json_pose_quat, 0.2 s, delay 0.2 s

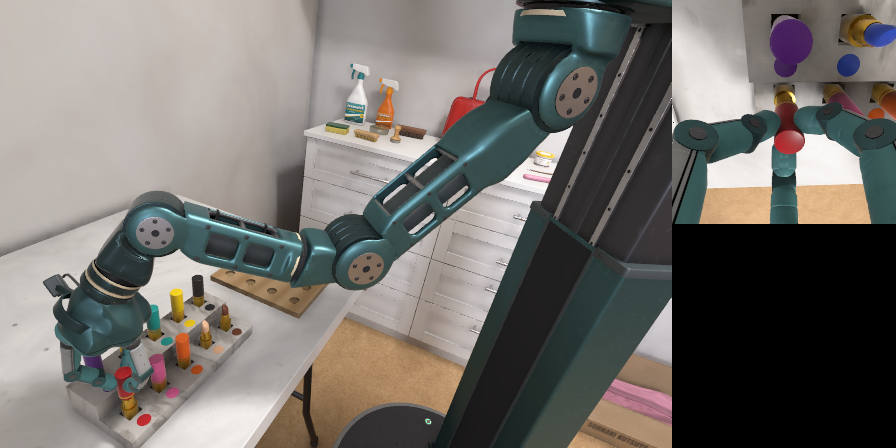R 626 119 101, 0 -4 -100, -88 -48 2, 14, tips 0 -12 152, 15 9 152, -14 8 151. Base. Camera 422 490 551, -15 -88 -46, -99 11 12
{"arm": {"position": [0.626, 0.119, 0.101], "rotation": [0.018, 0.860, -0.510, 0.012], "gripper": 0.014, "thumb": [0.000, -0.012, 0.152], "index": [0.015, 0.009, 0.152], "middle": [-0.014, 0.008, 0.151]}, "base": [0.000, 0.000, 0.000]}

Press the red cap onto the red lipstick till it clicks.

{"arm": {"position": [0.626, 0.119, 0.075], "rotation": [0.018, 0.860, -0.510, 0.013], "gripper": 0.000, "thumb": [0.001, 0.004, 0.143], "index": [-0.010, -0.006, 0.135], "middle": [0.008, 0.000, 0.139]}}
